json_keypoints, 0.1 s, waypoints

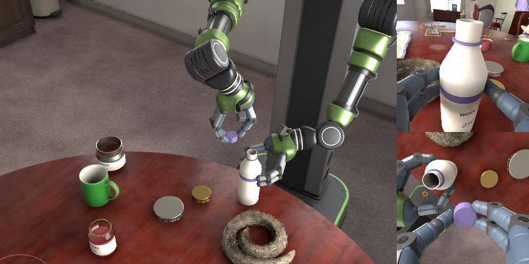R 514 -9 197, -1 -2 -100, 69 -73 0, 21, tips 0 -18 145, 12 20 146, -12 19 146. L 514 52 95, 93 -30 -21, -30 -95 0, 49, tips 0 32 145, 12 -34 147, -12 -34 147. Camera 1340 385 950, -66 -40 -63, -51 86 0
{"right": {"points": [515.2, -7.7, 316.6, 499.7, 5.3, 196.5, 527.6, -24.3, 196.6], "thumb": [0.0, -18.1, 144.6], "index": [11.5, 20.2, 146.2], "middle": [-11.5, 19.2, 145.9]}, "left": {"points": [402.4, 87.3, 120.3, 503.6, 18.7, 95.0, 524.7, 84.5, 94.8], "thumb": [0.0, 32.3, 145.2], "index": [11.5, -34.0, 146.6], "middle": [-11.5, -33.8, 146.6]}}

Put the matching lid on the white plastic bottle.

{"right": {"points": [515.5, 37.6, 341.3, 503.5, 43.5, 221.4, 525.7, 30.1, 221.3], "thumb": [0.0, -7.3, 140.7], "index": [11.5, 10.4, 143.3], "middle": [-11.5, 10.5, 143.0]}, "left": {"points": [401.3, 87.3, 119.6, 504.3, 25.1, 94.1, 521.2, 76.8, 94.1], "thumb": [0.0, 19.6, 142.8], "index": [11.5, -22.6, 144.7], "middle": [-11.5, -22.4, 144.7]}}
